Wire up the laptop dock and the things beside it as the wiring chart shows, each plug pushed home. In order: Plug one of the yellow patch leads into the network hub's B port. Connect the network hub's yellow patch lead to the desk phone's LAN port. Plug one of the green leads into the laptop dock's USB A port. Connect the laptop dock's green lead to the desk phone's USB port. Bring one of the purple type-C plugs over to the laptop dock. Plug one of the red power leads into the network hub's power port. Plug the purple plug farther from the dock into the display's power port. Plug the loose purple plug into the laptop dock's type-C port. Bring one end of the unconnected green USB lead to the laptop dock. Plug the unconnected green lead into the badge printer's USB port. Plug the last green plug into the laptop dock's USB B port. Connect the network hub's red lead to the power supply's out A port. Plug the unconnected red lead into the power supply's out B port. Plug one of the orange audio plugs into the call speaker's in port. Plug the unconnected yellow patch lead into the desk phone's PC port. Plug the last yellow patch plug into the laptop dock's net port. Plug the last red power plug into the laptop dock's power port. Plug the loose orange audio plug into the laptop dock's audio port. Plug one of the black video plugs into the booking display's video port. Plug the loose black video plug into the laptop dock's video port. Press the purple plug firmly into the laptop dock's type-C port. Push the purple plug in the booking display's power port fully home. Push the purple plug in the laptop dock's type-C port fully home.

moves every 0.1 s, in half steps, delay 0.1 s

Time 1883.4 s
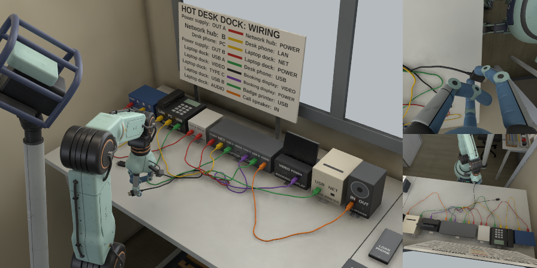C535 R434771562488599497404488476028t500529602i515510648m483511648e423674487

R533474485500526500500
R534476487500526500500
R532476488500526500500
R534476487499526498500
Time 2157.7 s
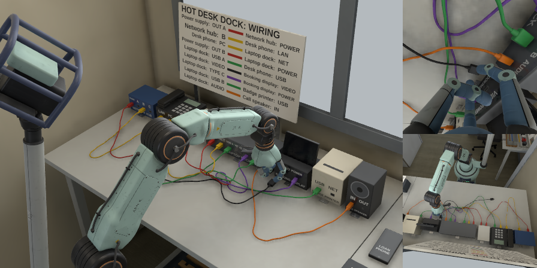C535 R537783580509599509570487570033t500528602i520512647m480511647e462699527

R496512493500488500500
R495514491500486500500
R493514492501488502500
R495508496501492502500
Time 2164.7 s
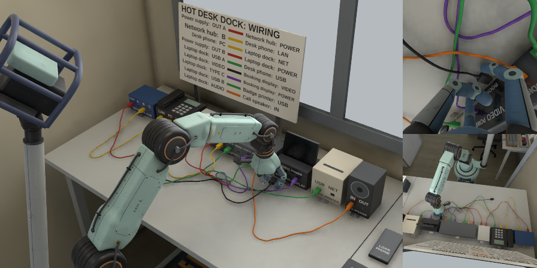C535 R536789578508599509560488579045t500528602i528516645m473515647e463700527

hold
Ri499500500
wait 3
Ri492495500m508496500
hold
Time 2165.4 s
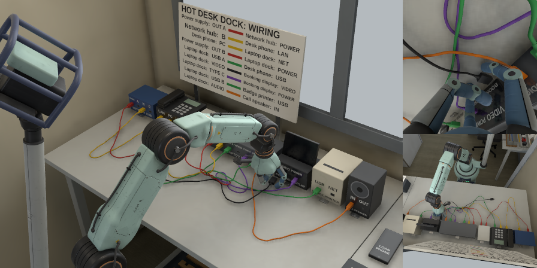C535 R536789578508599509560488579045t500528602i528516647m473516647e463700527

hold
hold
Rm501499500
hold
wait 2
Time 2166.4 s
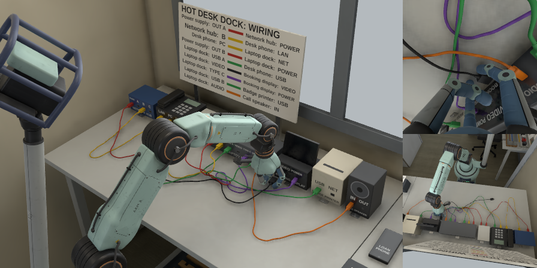C535 R536789578507599509560488579033t500528602i520511647m480511647e463700527

R507470508
R511478515503500501500
R509488511
R504496502500500500500
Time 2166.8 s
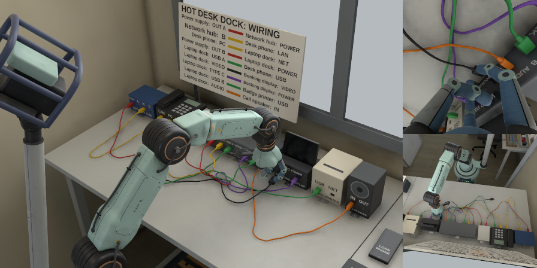C535 R538783580507599510560488579033t500528602i520511647m480511647e463700527

hold
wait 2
R498506501500498500500
R498512501500496500500
R498514501500496500500
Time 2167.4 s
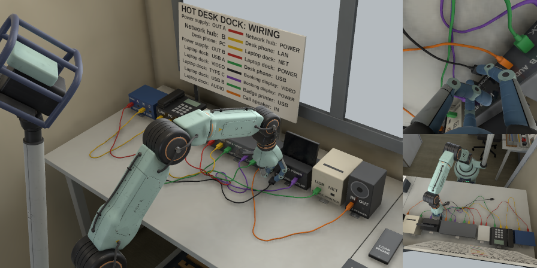C535 R538783580507599510560488579033t500528602i520511647m480511647e463700527

R498512501500496500500
R498508501
hold
hold
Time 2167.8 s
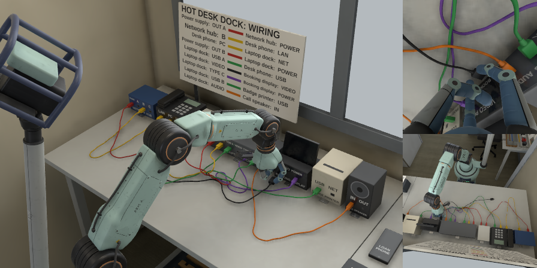C535 R537786580507599510558488581033t500528602i520511647m480511647e464701527

hold
hold
R499504498
R499508498
R502510499
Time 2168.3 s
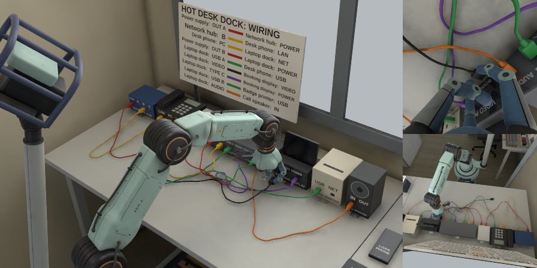C535 R537786580507599510558488581033t500528602i520511647m480511647e464701527

R502510499
R500510500
R500510500
R500510500
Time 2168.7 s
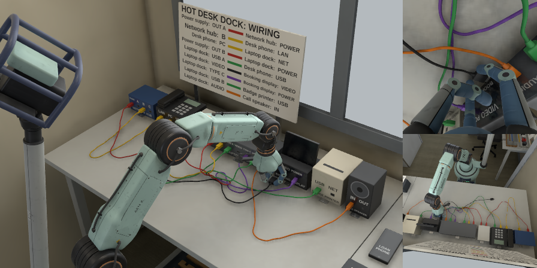C535 R537788580507599510558488581033t500528602i520511647m480511647e464701528

R500510500
R500500500
Rm499500500
hold
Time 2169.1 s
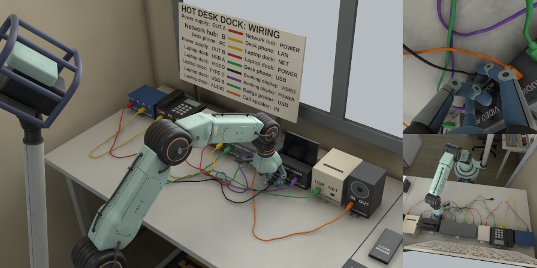C535 R537789580507599510558488581033t500528602i520511646m480511647e464701528

hold
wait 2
Ri499500500m501500500
R500498500
hold
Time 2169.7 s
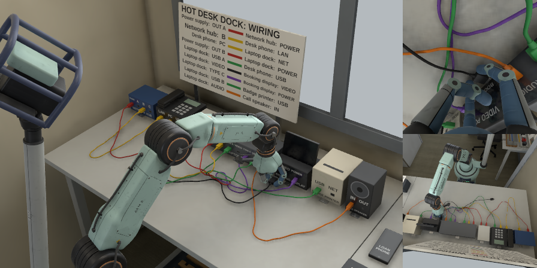C535 R537789580507599510558488581033t500528602i520511646m480511646e464701528

hold
hold
R501498502i501500500
R501496502
hold
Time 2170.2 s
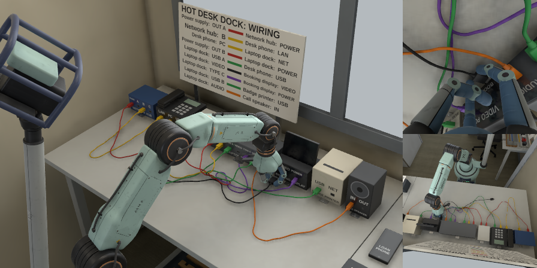C535 R538789580507599510558488581032t500528602i519511646m481511646e464701528

R500502500
R500504500
hold
hold
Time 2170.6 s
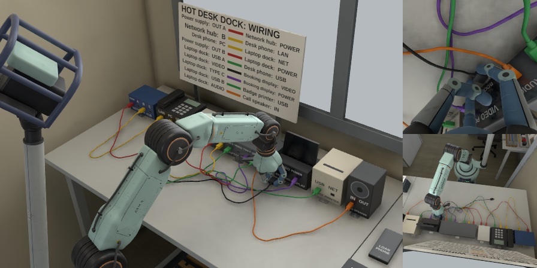C535 R538789580507599510558488581033t500528602i520511646m481511646e464702528

hold
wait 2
R502498499500496500500
R503496498500492500500
R502498499500494500500
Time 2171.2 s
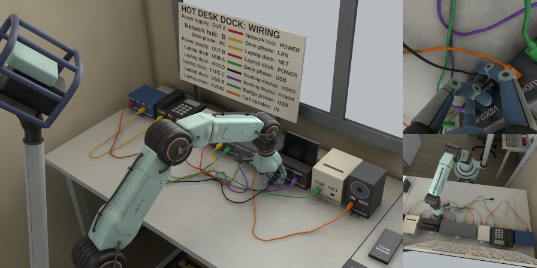C535 R538789580507599510557488581033t500528602i520511646m481511646e464702528

R500502500
hold
R500502500
hold
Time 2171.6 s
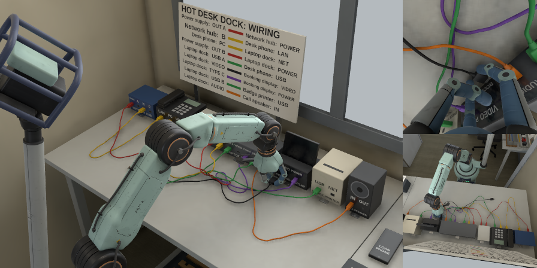C535 R538789580507599510555488583033t500528602i520511646m481511646e465702528

hold
hold
R500498500500494500500
R501496497500490500500
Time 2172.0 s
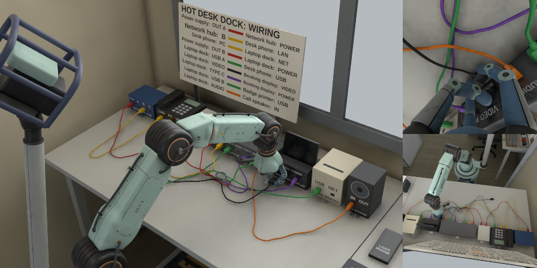C535 R538789580507599510555488583033t500528602i520511646m481511646e465702528

R501498497500492500500
R500502500
R498504501
hold
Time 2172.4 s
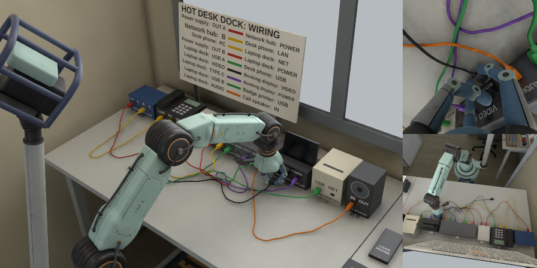C535 R538789580506599511550488586033t500528602i520511646m481511646e465702527

R500500500
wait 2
Ri492495500m508496500
hold
Ri493496500
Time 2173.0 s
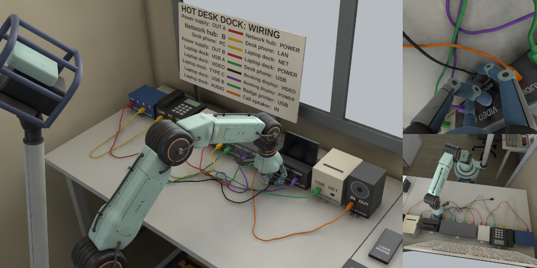C535 R538789580506599511550488586031t500528602i519510647m482510647e465702528

Ri491496499m509495499
Ri492498499
Ri497500499m502499499
Ri501501500m498501500
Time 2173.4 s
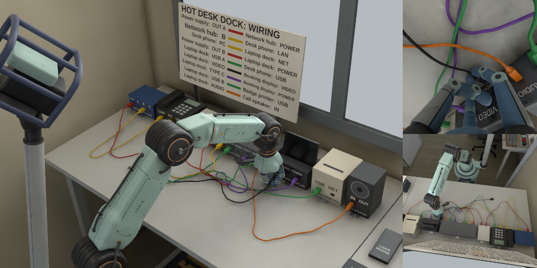C535 R538789580506599511550488586017t500528602i509506647m491505647e465702527

Ri503501500
hold
hold
Ri513507500m488507500
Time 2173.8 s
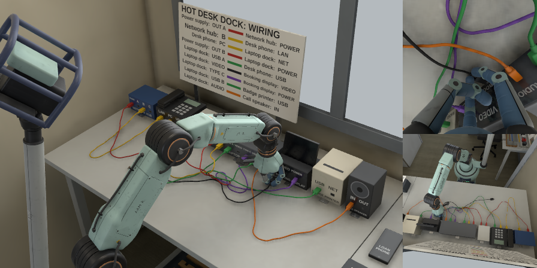C535 R538789580506599511550488586019t500528602i511506646m489506647e465702528

hold
Ri514508500m487508500
Rm491505500
hold
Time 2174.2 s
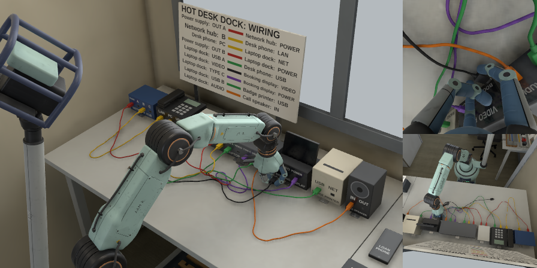C535 R538789580506599511550488586037t500528602i523513646m478513647e465702528

hold
Ri501501500
hold
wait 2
Ri493496500m508496500
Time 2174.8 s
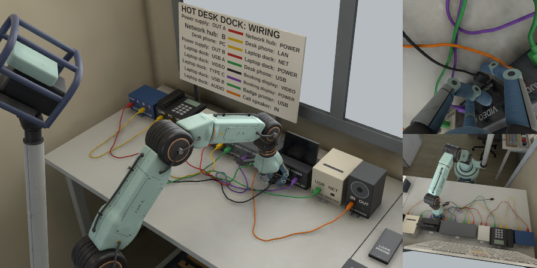C535 R538789580506599511550488586045t500528602i527516646m473516647e465702528

hold
hold
hold
Rm501499500
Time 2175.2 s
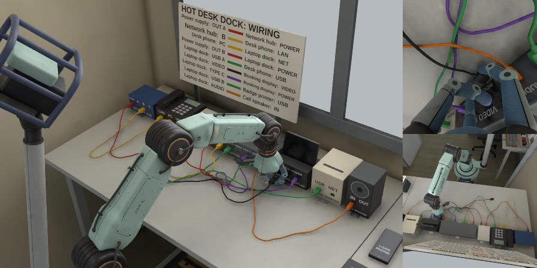C535 R538789580506599511550488586035t500528602i521512646m480512647e465702528

hold
hold
hold
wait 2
R500484500
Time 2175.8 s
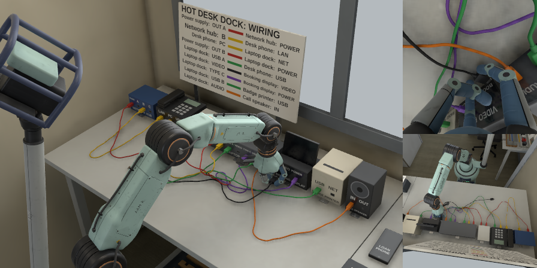C535 R538789580506599511550488586033t500528602i520512646m480511647e465702528

R501470502
R506472510
R510480517
R508490514
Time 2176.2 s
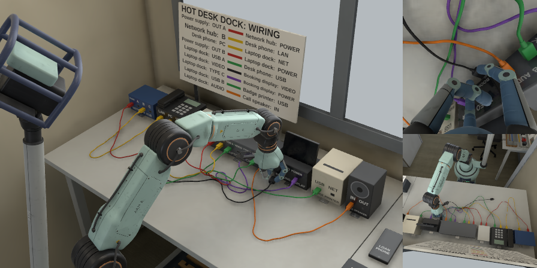C535 R538784581506599511550488586033t500528602i520512646m480511647e465701527

hold
hold
hold
hold
R498504497
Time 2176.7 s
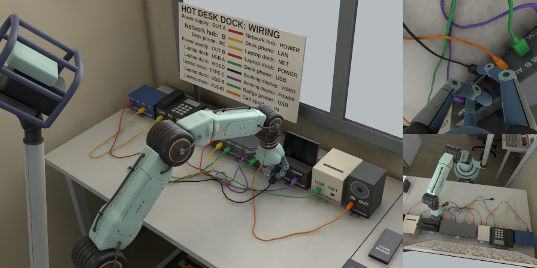C535 R539783583506599511550488586033t500528602i520512646m480511647e465703528

R494510494
R494514494500502500500
R494512494
R496506498
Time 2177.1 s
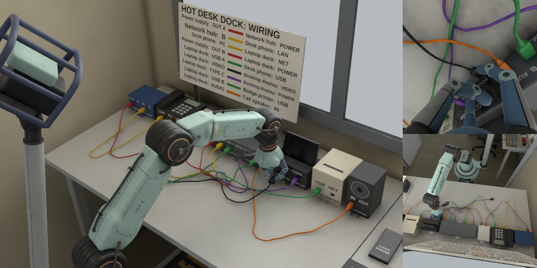C535 R539785581506599511551488585033t500528602i520512646m480511647e465702528

hold
R500502500
hold
hold
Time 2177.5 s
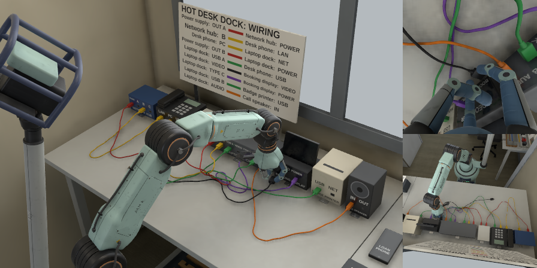C535 R538786581506599511551488585033t500528602i520512646m480511647e465702528

R499504498
R499510498
R499512498
R500510500
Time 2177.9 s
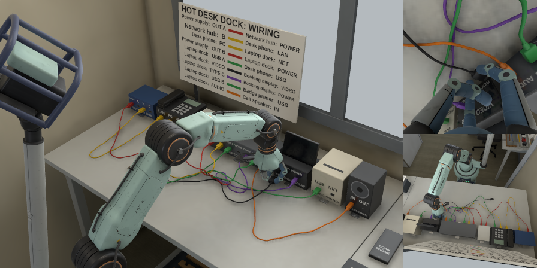C535 R538787581506599511551488585033t500528602i520512646m480511647e465702528

R500510500
R500510500
R500510500
R500508500
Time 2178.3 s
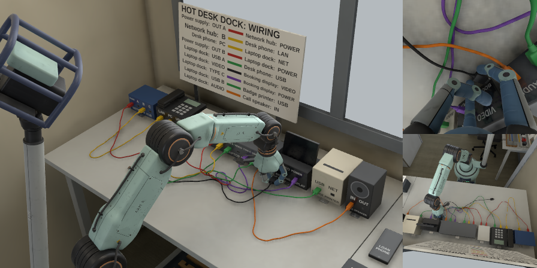C535 R538789581506599511551488585033t500528602i520512646m481511646e465702528

R500500500m499500500
Ri499499501
R500500500m499500501
hold
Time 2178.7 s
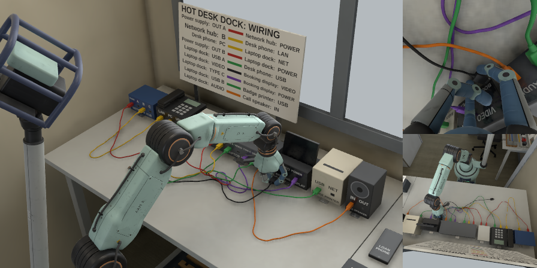C535 R538789581506599511551488585033t500528602i520512647m480511646e465702528

hold
Rm501500500
Ri500500499m501500499
R500500500m502500498
R500498500i501500498m501500499
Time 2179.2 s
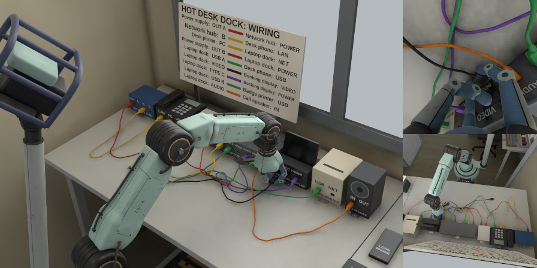C535 R538789581506599511551488585032t500528602i519511647m481511647e465702528

Ri501500499
Ri500500501m499500501
Ri500500501
hold
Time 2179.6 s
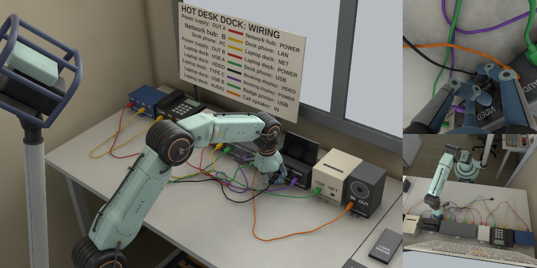C535 R538789581506599511551488585033t500528602i520511646m481512646e465702528

hold
R501498502
R502496503
R501500502
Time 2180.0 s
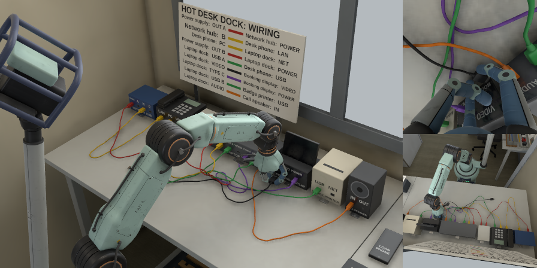C535 R538788581506599511551488585033t500528602i520511646m480512647e465702528

hold
R500502500
hold
hold
hold
